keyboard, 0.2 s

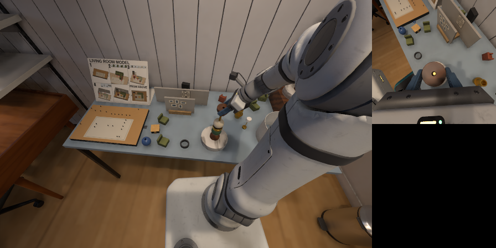R 172 468 437, -43 87 26, 50 0 86, 57. Base. Camera 752, 0 80 60, 100 0 0

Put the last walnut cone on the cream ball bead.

> f4 x10
